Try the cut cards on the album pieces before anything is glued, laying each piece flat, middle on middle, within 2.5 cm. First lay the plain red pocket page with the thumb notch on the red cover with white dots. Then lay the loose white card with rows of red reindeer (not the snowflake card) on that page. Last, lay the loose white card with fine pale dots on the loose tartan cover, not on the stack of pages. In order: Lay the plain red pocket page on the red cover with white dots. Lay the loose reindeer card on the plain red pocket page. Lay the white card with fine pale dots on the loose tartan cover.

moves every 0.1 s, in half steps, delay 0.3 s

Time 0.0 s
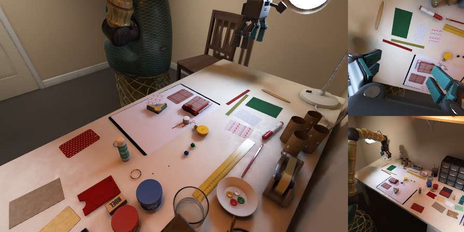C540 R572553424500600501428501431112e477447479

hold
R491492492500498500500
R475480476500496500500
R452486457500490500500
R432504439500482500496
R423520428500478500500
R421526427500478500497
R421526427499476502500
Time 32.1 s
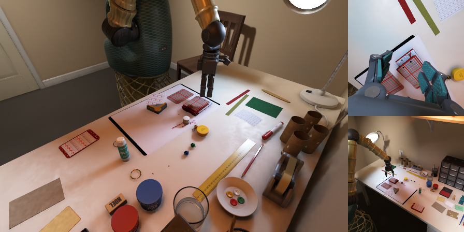C540 R533601422501600500476500403074e486451484

R436512537502534501500
R444518531500532500500
R455530526500532500500
R470540516502532501500
R487542508502530501500
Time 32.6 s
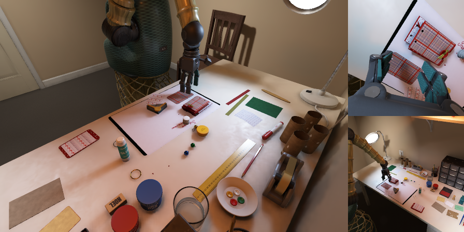C540 R515603432501600499446500416074e479446489

R496536502499522502500
R500528500499514502500
R500522500500506500500
R500518500
R500512500
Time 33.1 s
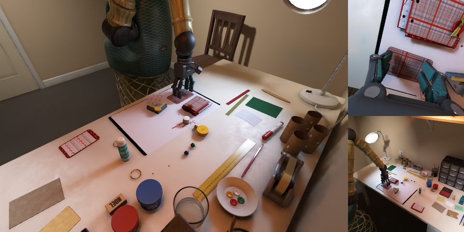C540 R511613434500600500428499430074e486450486

R502504501500500500500
R502500501
hold
hold
R500484500500494500500
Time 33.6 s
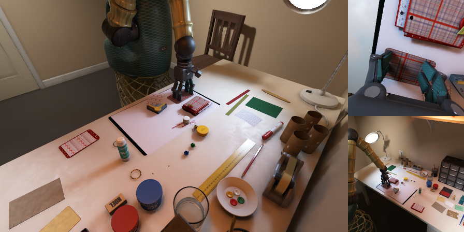C540 R511616434500600500428500431074e487451483

R504466498500488500503
R512452493500480500500
R525450487499474502504
R540458478499470502500e495494516
R555468471500468500505e504502498
R562478467500466500500
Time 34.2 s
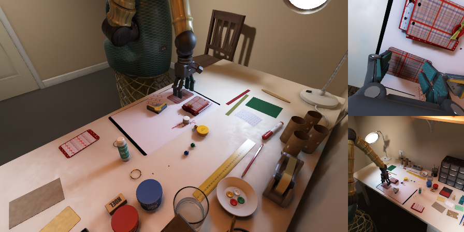C540 R513608433500600500436500423079e482448488

R563484465500466500504
R563490465500464500500
R563494465500464500504
R564496463500464500500
R564498463500464500505
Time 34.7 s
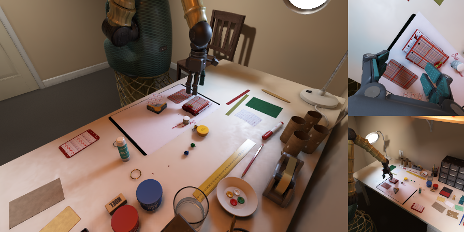C540 R528601424500600500462500407089e484450484

R565498466500464500500
R565500466498462499504e517524459
R563500465499462497500e517526459
R564500463501464498504e517528456
R564502463500466500500e518530454
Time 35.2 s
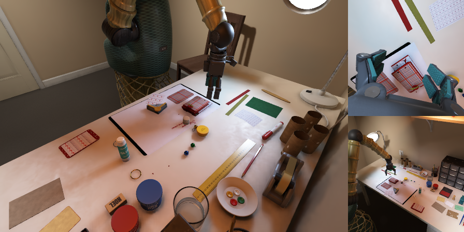C540 R545601415499600500496500400100e489456472

R566506464498464499500e519534455
R565508466498466499500e519536455
R562512467500466500500e522540455
R562518467500466500500
R560524467498468499500
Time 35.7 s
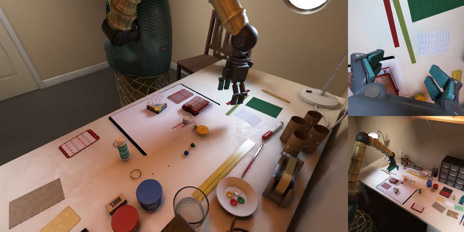C540 R563601404500600500530500405105e494465460

R555528471499470497500
R547532476501472498500
R530536484500480500500
R514534493498490499500
R504518501
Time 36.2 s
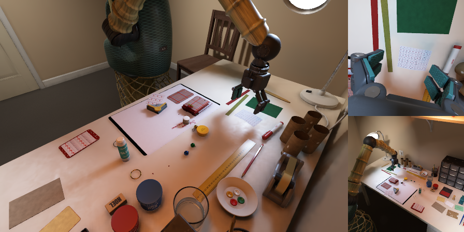C540 R579607396500600500557501418105e501478447

hold
R500500500
hold
hold
hold
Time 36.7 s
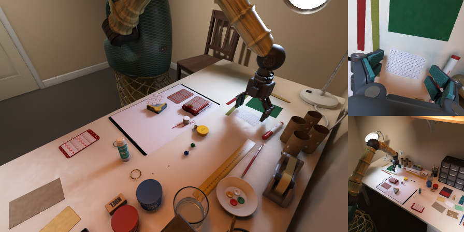C540 R582613394500600500562500422105e503481445

R500512500
R503524499
R503530499500502500500
R503524499
R500518500
R500514500
R500510500
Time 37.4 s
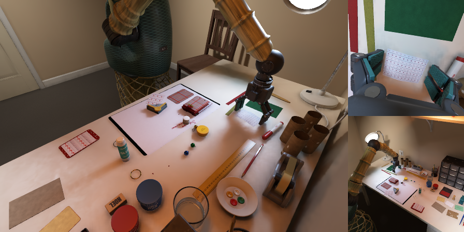C540 R582618394500600500562500421105e505484444

hold
hold
R499504502498500499495
hold
hold
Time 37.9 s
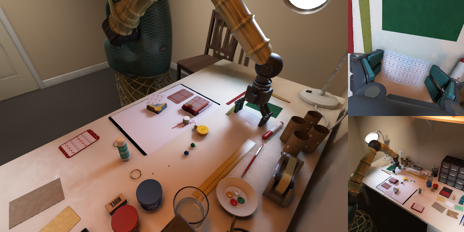C540 R582620394500600500562500421106e505485443

hold
R501506498498500499494
R501504498
R501506498497500501494
R501504498
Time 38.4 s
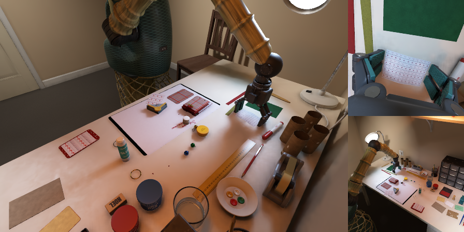C540 R582619394500600501562500421100e504485443

R500506500498500499493
R500504500
R501506498497500501492
R501504498
hold
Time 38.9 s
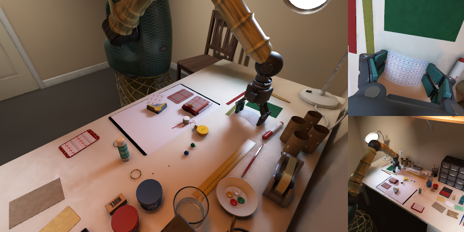C540 R582618394500600501562500421092e504484443

R501506498
hold
hold
R500504500498500499493
R500502500498500499490
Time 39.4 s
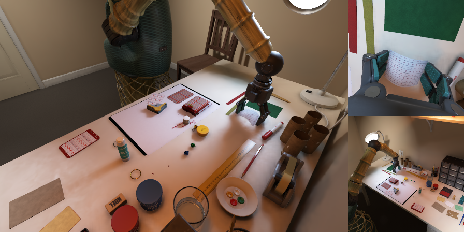C540 R582618394500600501562500422087e504484444

R501502498497500501490
hold
R501502498
R501498498
R501494498
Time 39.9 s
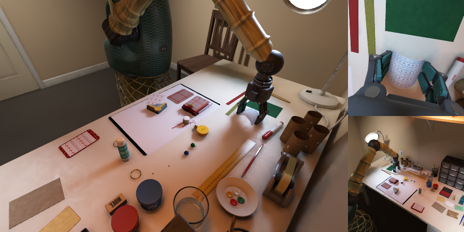C540 R582617394500600500562500422076e504484444

R500486500
R499472502
R500466500
R500476500
hold
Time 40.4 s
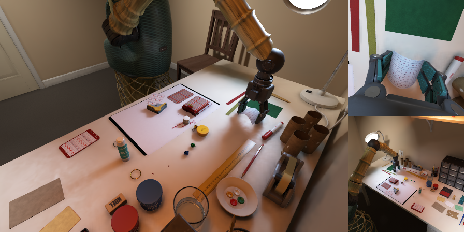C540 R582614394500600500562500422074e503482445

hold
hold
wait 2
R491488506500508500500
R478474512500516500500
R463464521500522500500
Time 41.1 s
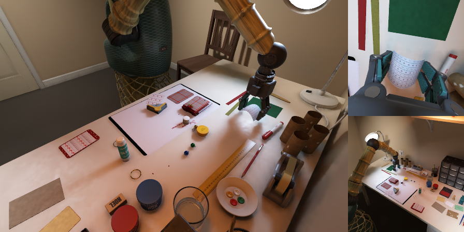C540 R582611394500600500562500422074e502480446

R450466529500528500500e477450542
R440472533500530500500e474448547
R434476536500532500500e471450548
R431482536502534501500e472454546
R431488536502534501500e475458546
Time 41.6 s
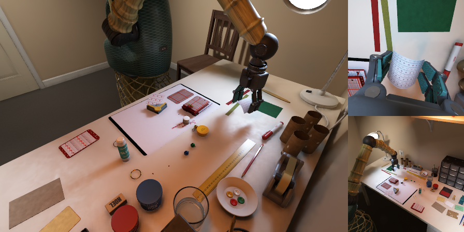C540 R571604400500600499544499410074e497469455

R433492537500534500500
R433496537500534500500
R431498536502536501500
R431500536502536501500
R432500539500536500500
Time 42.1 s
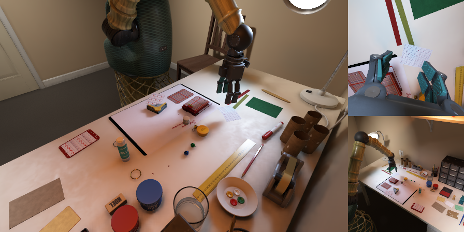C540 R553601410501600499513499401074e489458467

R431500541500536500500
R430500538502536501500e486478548
R431502536502536501500e487480546
R431504536502536501500
R431504536500534500500
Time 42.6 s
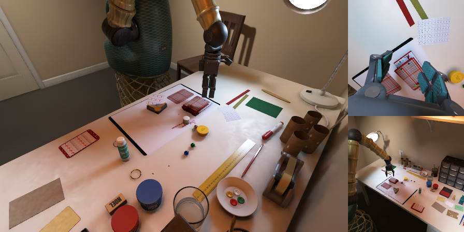C540 R534601420501600500479500402074e484451479

R433510537499534502500
R437516535501534503500
R447526530502532501500
R457534522502532501500
R474540514500530500500
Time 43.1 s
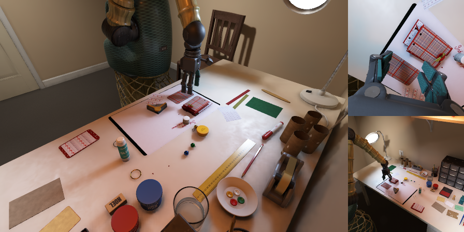C540 R516603430500600499449499414074e480446488

R488540507500528500500
R496534502500518500500
R499526502500510500500
R499518502
R500514500
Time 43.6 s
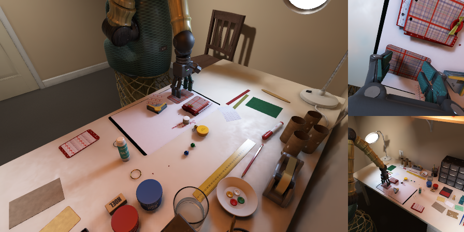C540 R510613434500600500429500430074e484449485

hold
hold
hold
hold
hold
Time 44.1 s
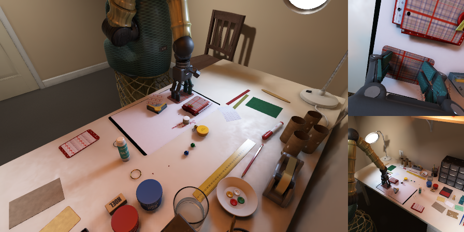C540 R509616434500600500427500431074e485451482

R504478498500504500500e502494530
R513454492500510500503e495488552
R534438481500514500500e483484537
R552440467500516500500e479486510
R568456454500518500500e495498485
R579474449500520500500e515514474
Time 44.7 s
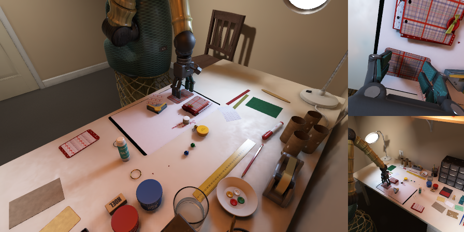C540 R513608432500600500423500436077e484449489

R583486449500520500500e527522463
R583494446500520500503e533528460
R583498446500520500500e532530454
R583504446498518499500e533534452
R584506445498518499500e543540463
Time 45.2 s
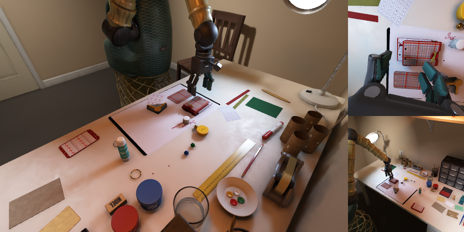C540 R533600418500600500413500451080e488452482

R583510446498520499500e543544459
R582516451498518499500e537546450
R574524453499516497500e540548457
R546538470499514497500e537544472
R519546489498510499500e528532482
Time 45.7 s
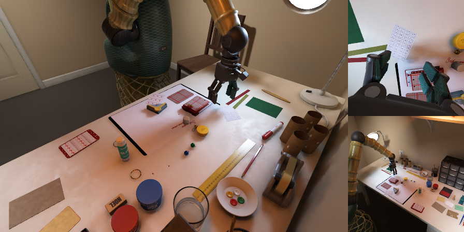C540 R555603403499600500406499467080e498463470

R504532501e515516491
Re504504498
R499500502
hold
R499502502
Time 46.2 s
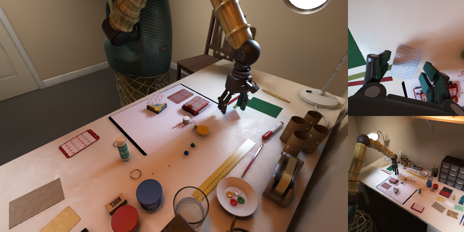C540 R562611399500600500403499474080e505471466

R499514504
R499524509500502500500
R500528507
R501522503
R499516502
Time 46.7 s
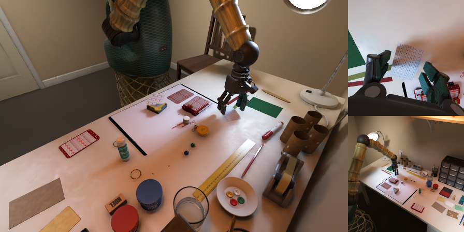C540 R561613400500600500403500475080e506471465

R499510502
hold
hold
hold
hold
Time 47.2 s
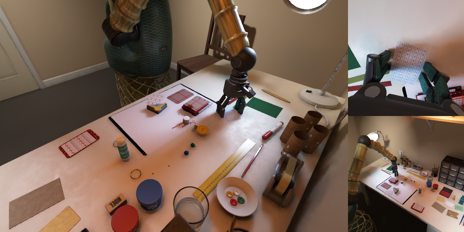C540 R561617401500600500403500475080e507473464

R500502500500500500495
hold
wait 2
R500502500500500500495
hold
R500502500499500502500
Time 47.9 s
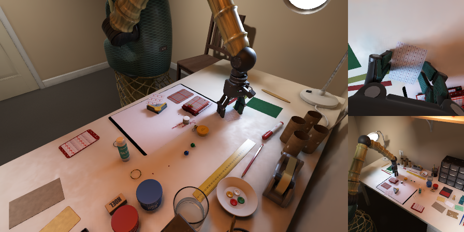C540 R562617401500600500403500475076e506473464

hold
R500502500499500502494
R500500500
hold
hold
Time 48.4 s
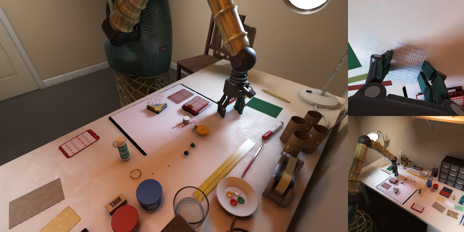C540 R562617401501600500403501475071e506473464

hold
hold
R498494499
R498486499
R500474500
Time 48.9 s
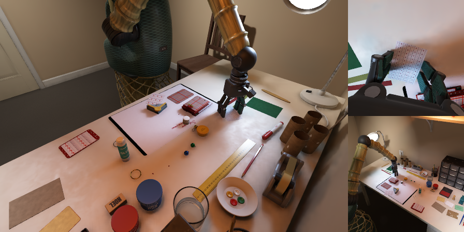C540 R562617401500600500403500475071e507473464

R499468502
R500476500
R500490500
hold
hold
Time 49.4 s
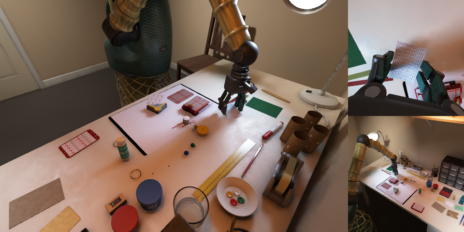C540 R561611401500600500403500475068e504470466

R504496524500508500500e498492513
R508494550500516500500e493484522
R509490575500522500500e482474524
R504490589500526500500e475468524
R494490594500528500500e473466530
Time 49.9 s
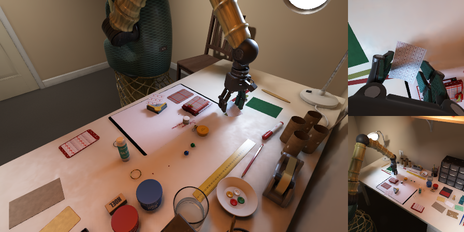C540 R562610406500600500402500480068e504468468

R484490595500528500500e473466537
R469492592500530500500e467464536
R454496585501532498500e461464527
R442498579503532499500e460466529
R433500573503532499500e464468536
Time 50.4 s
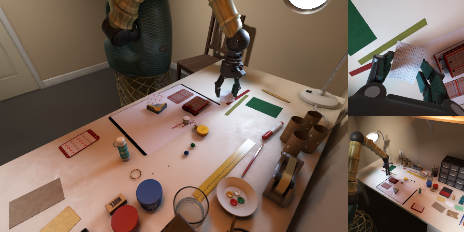C540 R559608430500600499400500506068e497459478

R429500569502532501500e459468530
R424500558502532501500e458470528
R416500538502532501500e460472524
R408500517502532501500
R410502484500532500500
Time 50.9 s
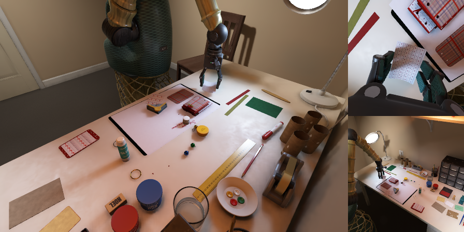C540 R542608449500600499407501536067e486450487

R415504459500530500500
R422504444502528501500
R430504443502528501500
R441508447499526502500
R453512458499522502500
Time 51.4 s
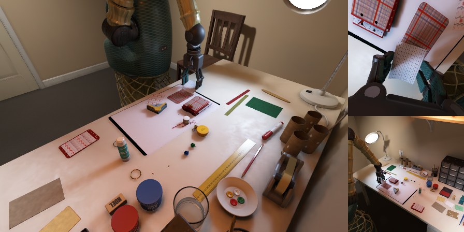C540 R518608445501600500421501561067e476446485

R471518472499512502500
R483522482
R494516491
hold
hold
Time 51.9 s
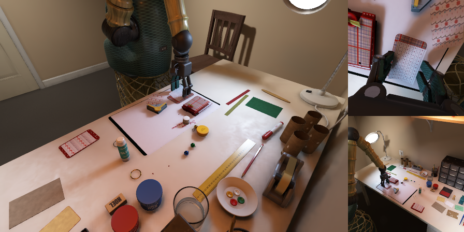C540 R507612435500600500431500572067e475447477

hold
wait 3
R502502501
hold
hold
hold
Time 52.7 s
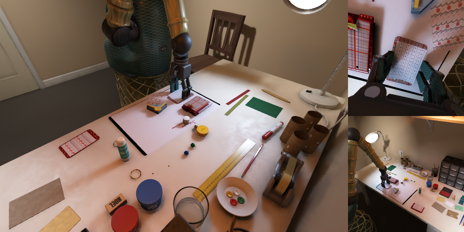C540 R507613435500600500431500572068e476447477

R500502500500500500504
R500504500500500500510
R500506500
R500506500500500500508
R500504500
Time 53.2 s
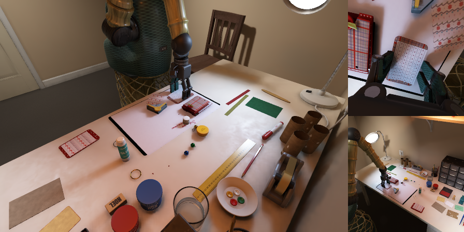C540 R508614435500600500431500572078e476448476

R500502500500500500505
hold
R500494500
R500476500
R501456498500502500509
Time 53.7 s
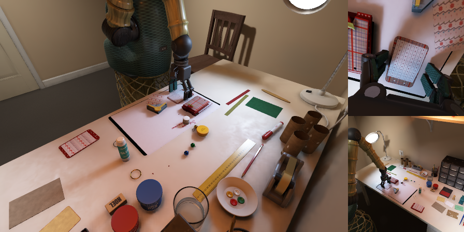C540 R508615435500600500431500572090e477448476

R503436488
R504424472500500500507e454474534
R507428449
R511440431500500500507
R516456417
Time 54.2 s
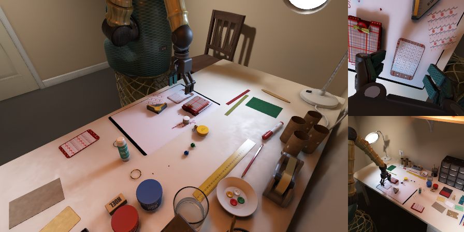C540 R508602432500600500431500573104e469443484

R517466411
R516472413
R516474417
R514480435
R510486452
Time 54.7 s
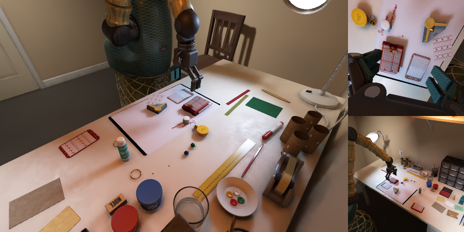C540 R512590410500600500431500573111e466443477

R505492474
hold
hold
hold
hold
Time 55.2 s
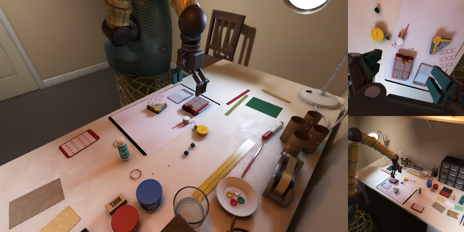C540 R514587399500600500431500573111e467445472

hold
hold
hold
hold
hold
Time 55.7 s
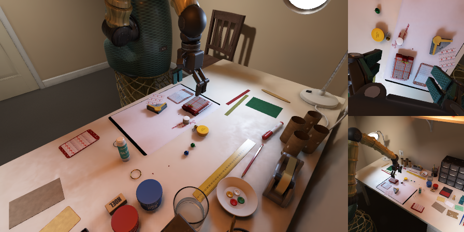C540 R514587399500600500431500573111e467445472

hold
hold
hold
